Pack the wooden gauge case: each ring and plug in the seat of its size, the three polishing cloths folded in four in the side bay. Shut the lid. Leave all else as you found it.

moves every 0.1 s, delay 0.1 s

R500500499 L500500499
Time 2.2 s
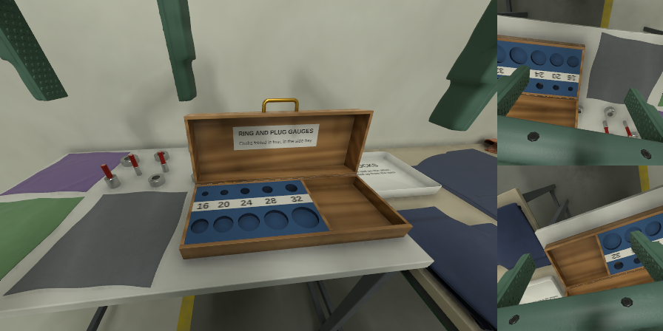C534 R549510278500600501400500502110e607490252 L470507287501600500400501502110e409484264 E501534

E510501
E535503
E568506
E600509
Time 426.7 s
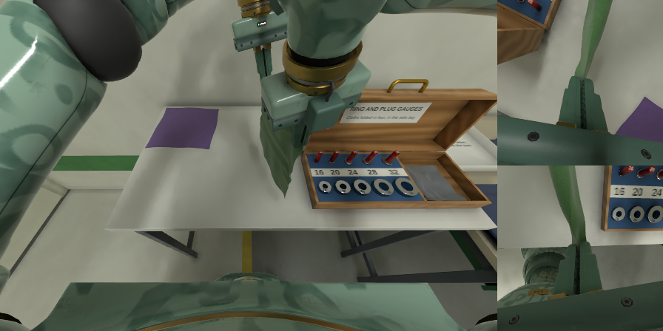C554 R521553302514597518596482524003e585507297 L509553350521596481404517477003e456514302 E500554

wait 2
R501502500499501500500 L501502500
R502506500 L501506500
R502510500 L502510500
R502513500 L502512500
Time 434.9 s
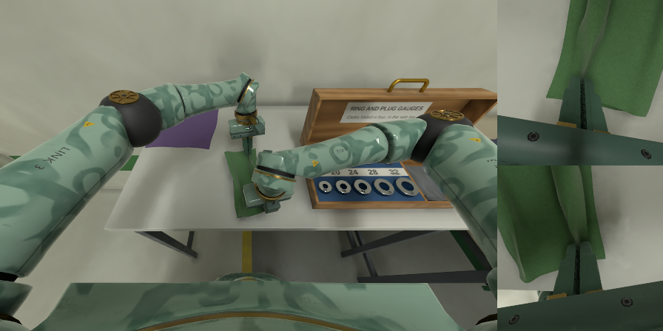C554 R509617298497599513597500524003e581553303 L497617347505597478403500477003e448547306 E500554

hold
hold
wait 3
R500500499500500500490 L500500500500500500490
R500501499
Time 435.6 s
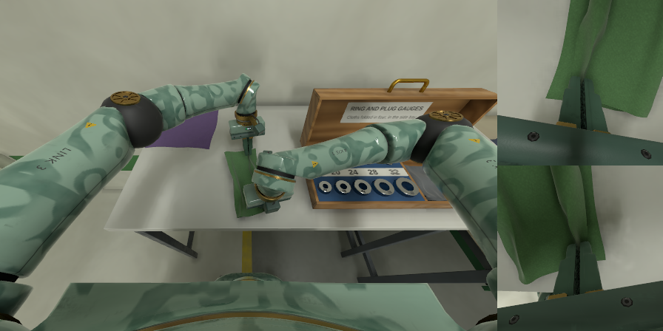C554 R509617299497599513597500524003e581554303 L497617347505597478403500477003e448547306 E500554

L500501499
R500501500
R501501500500500500510 L500501500500500500510
R502500500500500500506 L502500500500500500506
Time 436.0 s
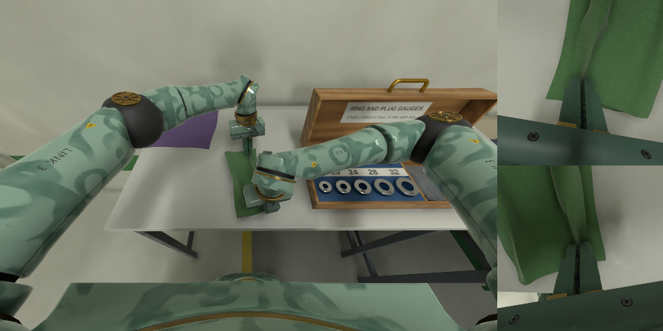C554 R509618299497599513597500524013e581554303 L497617347505597478403500477012e448547306 E500554

R503500500 L503500500
R503499500500500500505 L503499500500500500504
R503499500500500500511 L503499500500500500511
R503499501 L503499500
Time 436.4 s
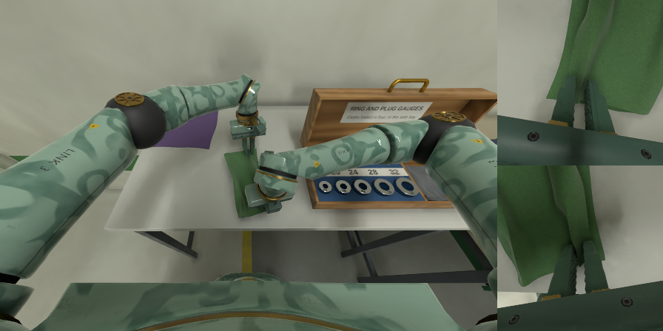C554 R510617299497599513597500524018e582554302 L499617347505597478403500477018e450547306 E500554

R503499501500500500505 L503499500500500500505
R503499500 L503500501
R502500500500500500505 L503501501500500500505
R502501500 L503501500
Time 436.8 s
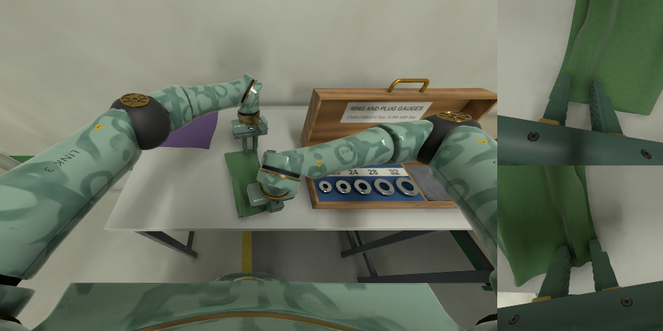C554 R511617299497599513597500524028e584553302 L500617348505597478403500477028e452548306 E500554

R502501500 L502501500
R502501500
L500501499
hold
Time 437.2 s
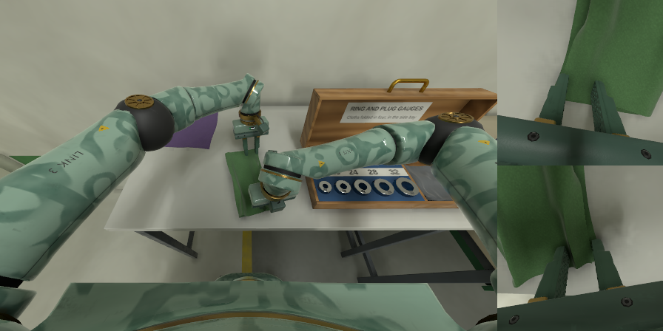C554 R512618299497599513597500524028e585554302 L500617348505597478403500477028e453548306 E500554

hold
R500494499 L500495500
R500487500 L500488499
R500479501501497500500 L499479498500498500500
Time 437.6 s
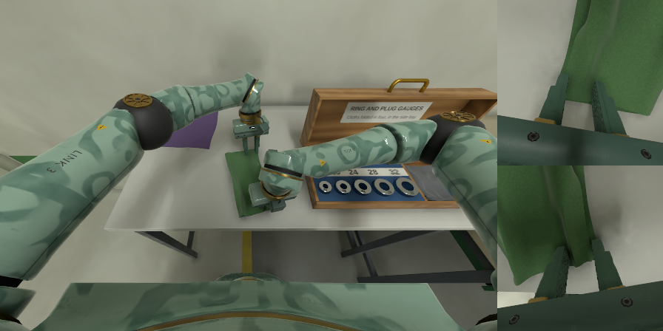C554 R512615299497599513597500524028e585552302 L500615348505597478403500477028e452546306 E500554

R500474502502494501503 L497475497500497500500
R501476505502489502500 L494479496499495499500
R502483507502485502500 L493486495498493499503
R502488508503483502500 L492491495498492499500
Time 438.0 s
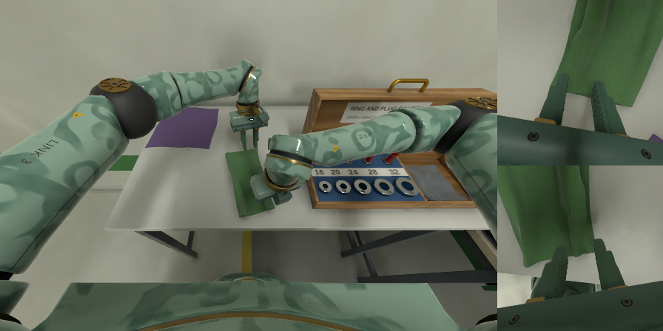C554 R513606301493599515593501538031e588545302 L498607347507597478405500470031e445541307 E500554

R502490508503484502503 L492493494499492499500
R502491507503484502500 L491495493499492499500
R502493506502485502500 L491495493498491499500
R501496504501491501500 L488495491498488498500
